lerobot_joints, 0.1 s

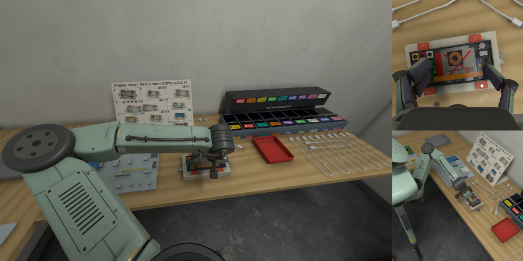R joints -51 108 81 141 -82 -82 -84, 613 -116 49, 45 -1 -90, -14 -99 -6, 105. Torso joints 595. Base. Camera 241 -12 517, 78 -11 -62, -14 -99 0
{"j1.pos": -51.4, "j2.pos": 108.0, "j3.pos": 81.0, "j4.pos": 140.6, "j5.pos": -81.6, "j6.pos": -81.5, "j7.pos": -84.2, "grip.pos": 88, "t1.pos": 595.3, "forward.pos": 0.0, "left.pos": 0.0, "turn_left.pos": 0.0}

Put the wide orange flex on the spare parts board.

{"j1.pos": -51.1, "j2.pos": 107.5, "j3.pos": 81.9, "j4.pos": 140.6, "j5.pos": -81.1, "j6.pos": -81.4, "j7.pos": -84.3, "grip.pos": 88, "t1.pos": 595.2, "forward.pos": 0.0, "left.pos": 0.0, "turn_left.pos": 0.0}
